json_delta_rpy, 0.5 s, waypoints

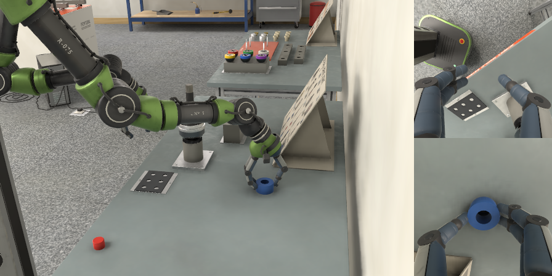R 663 -155 27, 0 0 -100, -97 24 0, 42, tips 0 -30 145, 12 30 147, -12 29 147. L 344 192 101, 0 0 -100, 95 31 0, 50, tips 0 35 146, 12 -33 147, -12 -33 147. Base. Camera 224 -1252 706, 22 88 -41, 96 -26 -5

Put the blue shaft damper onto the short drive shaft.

{"right": {"position": {"x": -20.9, "y": 29.4, "z": 77.1}, "rotation": {"roll": 0.0, "pitch": 0.0, "yaw": 0.5}, "grip": 0.22, "thumb": {"thumb_x": 0.0, "thumb_y": 16.8, "thumb_z": -4.9}, "index": {"index_x": 0.0, "index_y": -14.0, "index_z": -4.0}, "middle": {"middle_x": 0.0, "middle_y": -14.0, "middle_z": -4.0}}, "left": {"position": {"x": -0.2, "y": 0.1, "z": 0.1}, "thumb": {"thumb_x": 0.0, "thumb_y": -0.2, "thumb_z": 0.0}, "index": {"index_x": 0.0, "index_y": -0.2, "index_z": 0.0}, "middle": {"middle_x": 0.0, "middle_y": -0.1, "middle_z": 0.0}}, "base": {"forward": -0.1, "left": -0.1, "turn_left": 0.0}}
